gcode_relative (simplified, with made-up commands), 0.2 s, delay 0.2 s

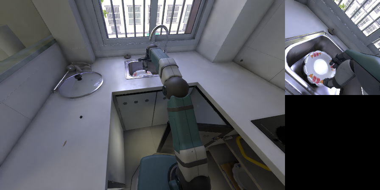R 766 228 829, 2 0 -100, 96 29 2, 46, tips 15 17 125, 24 78 125, 6 78 125. Base. Head 6 46. Camera 21 181 1272, 69 7 -72, 10 -100 0

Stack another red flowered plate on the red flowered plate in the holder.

G91 G1 X-3.9 Y-1.0 Z-27.9 A-0.6 B2.4 C0.0 S45.8
